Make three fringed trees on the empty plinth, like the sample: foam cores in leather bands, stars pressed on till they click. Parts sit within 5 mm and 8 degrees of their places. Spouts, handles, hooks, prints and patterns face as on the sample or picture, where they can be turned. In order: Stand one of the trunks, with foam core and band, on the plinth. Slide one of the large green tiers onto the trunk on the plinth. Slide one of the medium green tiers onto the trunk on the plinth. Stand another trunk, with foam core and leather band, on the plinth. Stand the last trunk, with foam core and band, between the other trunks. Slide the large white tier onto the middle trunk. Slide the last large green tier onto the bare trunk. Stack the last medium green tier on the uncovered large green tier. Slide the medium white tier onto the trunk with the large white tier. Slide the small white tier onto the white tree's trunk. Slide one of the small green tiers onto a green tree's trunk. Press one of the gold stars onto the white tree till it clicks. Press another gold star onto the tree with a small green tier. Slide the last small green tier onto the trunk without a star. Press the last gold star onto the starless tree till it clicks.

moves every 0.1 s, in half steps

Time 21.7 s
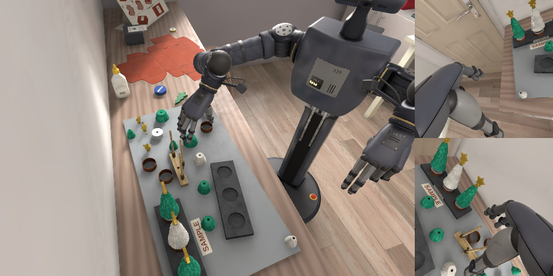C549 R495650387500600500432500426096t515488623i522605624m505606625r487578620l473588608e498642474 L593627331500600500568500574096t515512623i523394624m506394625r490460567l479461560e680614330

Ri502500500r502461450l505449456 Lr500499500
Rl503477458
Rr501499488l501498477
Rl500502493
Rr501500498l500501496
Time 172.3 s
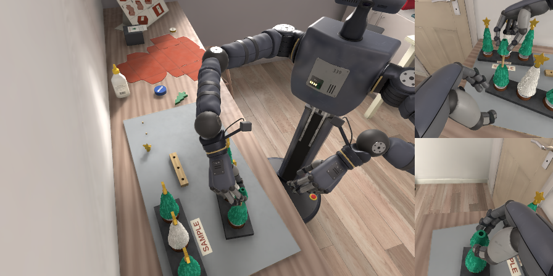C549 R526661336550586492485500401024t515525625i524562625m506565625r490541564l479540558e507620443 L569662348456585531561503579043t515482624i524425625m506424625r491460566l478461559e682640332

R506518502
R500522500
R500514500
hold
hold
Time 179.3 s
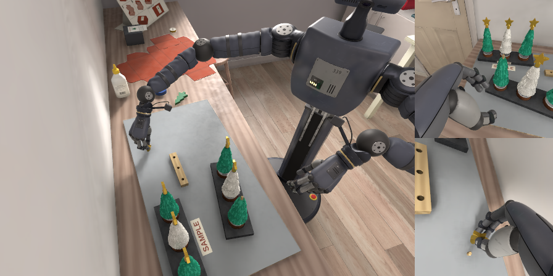C549 R436708418500600500471500404003t515538624i524556626m506556625r491541561l479539555e497638492 L569662348456585531561503579043t515482624i524425625m506424625r491460566l478461559e682640332

R515450489500506500500r499500497e497464521
R535436472500514500500r499500497l500500498e495448522
R556434453500522500500
R569436441500528500500
R573442436500530500500r500501498l500501499
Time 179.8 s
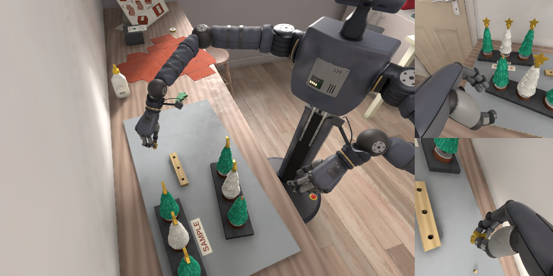C549 R449692408500600500455500411003t515538624i524556626m506556625r490540558l479540553e496626497 L569662348456585531561503579043t515482624i524425625m506424625r491460566l478461559e682640332

R573444436500530500500
R575446438501530498500
R575446438500530497500r500501499l500501499e499464462
R573448436498530499500e501460453
R573448436500530500500
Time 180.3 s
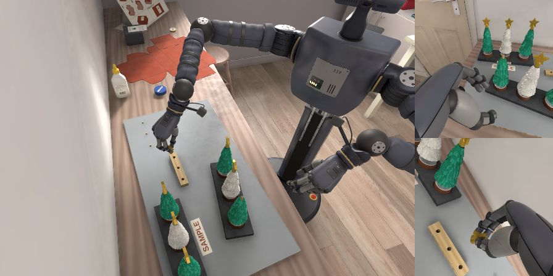C549 R469678391500600500433500426003t515538624i524556626m506556625r490542556l478542551e496615489 L569662348456585531561503579043t515482624i524425625m506424625r491460566l478461559e682640332

R576448436500530500500t501516494r500501499
R576448436500530500500
R576450436500530500500
R574452435500530500500e522464410
R576456433501530498500e528466406
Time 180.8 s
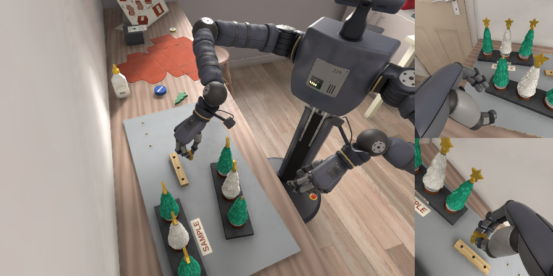C549 R488665374500600500415500447003t515538624i524556625m506556625r490543556l478542551e499607470 L569662348456585531561503579043t515482624i524425625m506424625r491460566l478461559e682640332

R580460432501530498500e537470402
R583466431500530500500e545476399
R583476431500530500500e552482400
R583482431500530500500e562488397
R584490430500530500500e570496400
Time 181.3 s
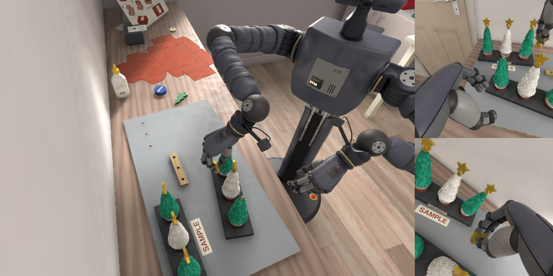C549 R510657355500600500404500473003t515538624i524556625m506556625r490543556l478542551e511601443 L569662348456585531561503579043t515482624i524425625m506424625r491460566l478461559e682640332

R581494430500528500500e578502403
R571496439500524500500
R555498455499518502500
R531498476
R508498494498502499500
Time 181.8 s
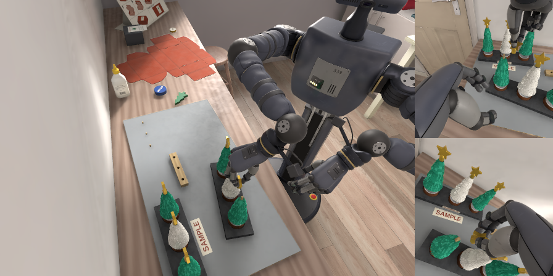C549 R525657343500600500401500489003t515538624i524556625m506556625r490543556l478542551e528603424 L569662348456585531561503579043t515482624i524425625m506424625r491460566l478461559e682640332

hold
R497502503500500500500
R503502497
R513504479499498507500
R518506463498494511500e530522471
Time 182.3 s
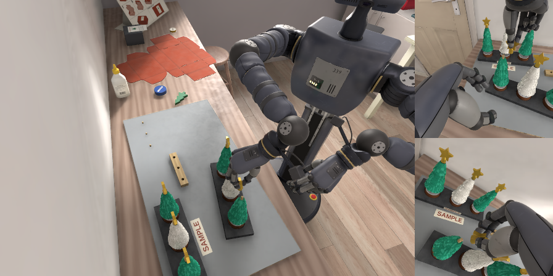C549 R526657339496600499401496487003t515538624i524556625m506556625r490543556l478542551e531605421 L569662348456585531561503579043t515482624i524425625m506424625r491460566l478461559e682640332

R516512469499496510500t502516494i498490496m500492496e525532474
R507514482e513528485
R500516494e502522494
R500518500e497518500
R502514501e497520497
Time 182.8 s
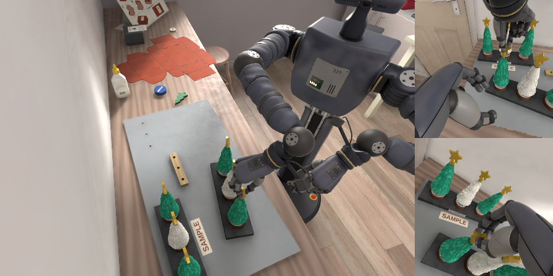C549 R527661337494600499401494487003t515538624i524556625m506556625r490543556l478542551e533610418 L569662348456585531561503579043t515482624i524425625m506424625r491460566l478461559e682640332

Re497512500
R501502498
R501500498
hold
hold
R502508501
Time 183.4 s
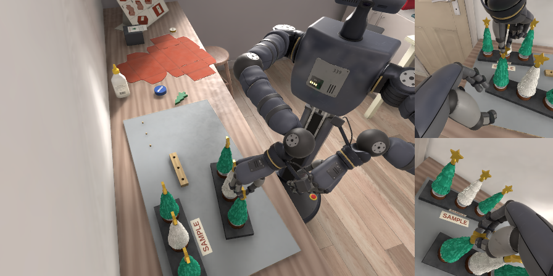C549 R528662336494600499401494487003t515538624i524556625m506556625r490543556l478542551e533612418 L569662348456585531561503579043t515482624i524425625m506424625r491460566l478461559e682640332

R502516501e496524499
R500522500
R499526502
R499526502
Rt502517494i498493497
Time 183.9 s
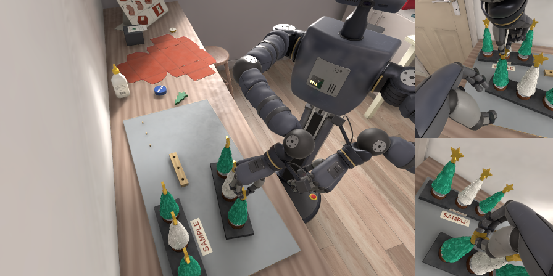C549 R528664337493600498401493487002t515538624i524555625m506556624r490543556l478542551e532615418 L570661348456585531561503579043t515482624i524425625m506424625r491460566l478461559e682640332

hold
R497522497
R497504497
R498488499
R498488499
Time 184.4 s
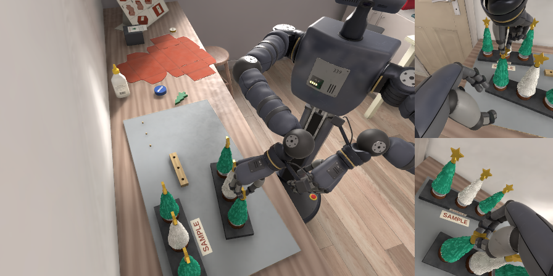C549 R528663337494600499401494487003t515538624i524556625m506556625r490543556l478542551e532615418 L569662348456585531561503579043t515482624i524425625m506424625r491460566l478461559e682640332

R500490500
hold
hold
hold
hold
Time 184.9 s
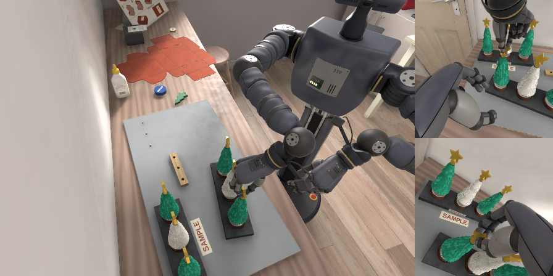C549 R528662337494600499401494487003t515538624i524556625m506556625r490543556l478542551e532614418 L569662348456585531561503579043t515482624i524425625m506424625r491460566l478461559e682640332

R500506500t501513495i499494498m499494497
R503508500502498501500t500504499i500498499m500498499
Rt500499500i500501500m500501500
R502496501t500498500i500502500m500502500
R499476502t500497500i500503500m500503500
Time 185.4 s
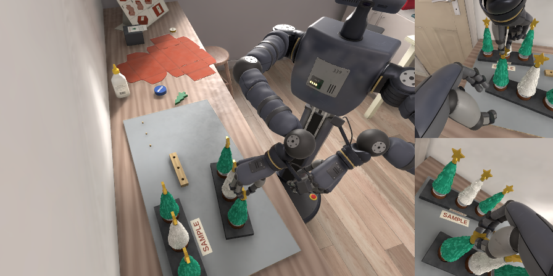C549 R528662336494600500401494486007t515536624i524558625m506558625r490543556l478542551e533614418 L569662348456585531561503579043t515482624i524425625m506424625r491460566l478461559e682640332

R500452503t500496500i500504500m500504500
R503426518497496497500t500489500i500511500m500511500r500500503l500498504
R507410535495490496500t500490500i500509500m500509500r500499504l500499503
R507406553493486496500i500507500r500498507l501498506
R508412565492482493500m500502500r500499504e444448565
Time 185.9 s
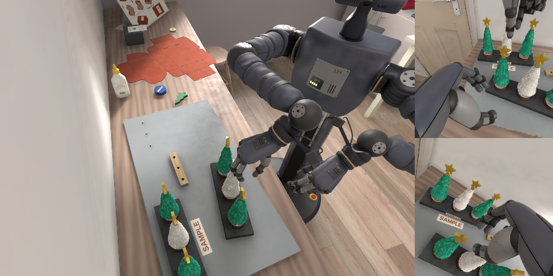C549 R529643343495600496402495480028t515526624i524568625m506569625r490541560l478540555e526605425 L569662348456585531561503579043t515482624i524425625m506424625r491460566l478461559e682640332

R508416570492480493500r500500504l500500503e450438570
R509418569492482493500r500500502l500500502e457444571
R510430559495484493500r500500502l500500502e468460559
R509446545497488495500r500500502
R506470524r500500502
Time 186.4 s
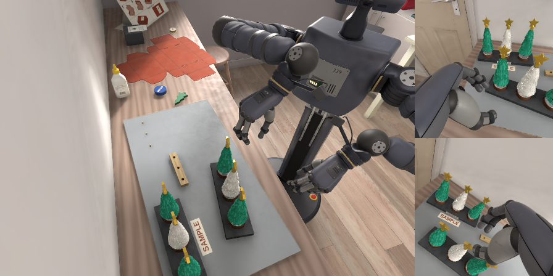C549 R532623360502599489406498465030t515525624i524569625m506569625r490541565l478539559e515592442 L569662348456585531561503579043t515482624i524425625m506424625r491460566l478461559e682640332

Rr500499501
Rr500499501
hold
R500500500500498500500
hold
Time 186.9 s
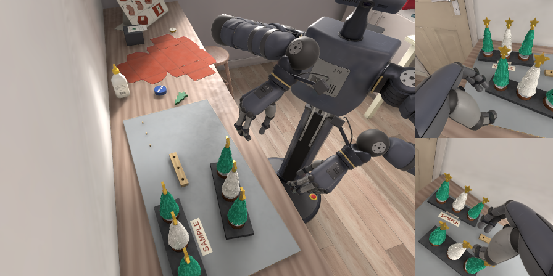C549 R532622359502599490407498465030t515525624i524569625m506569625r490540566l478539559e515592442 L569662348456585531561503579043t515482624i524425625m506424625r491460566l478461559e682640332

R499500502
hold
hold
hold
hold
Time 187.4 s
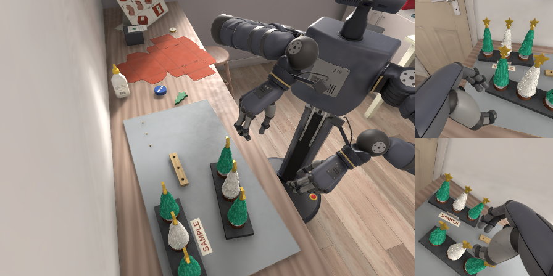C549 R532623360502599489407498464030t515525624i524569625m506569625r490540566l478539559e515593442 L569662348456585531561503579043t515482624i524425625m506424625r491460566l478461559e682640332

hold
hold
hold
hold
hold
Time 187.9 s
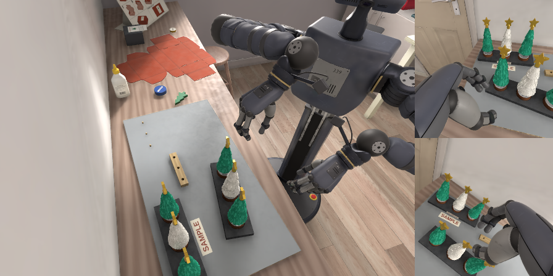C549 R532622360502599489407498464030t515525624i524569625m506569625r490540566l478539559e515593442 L569662348456585531561503579043t515482624i524425625m506424625r491460566l478461559e682640332

done
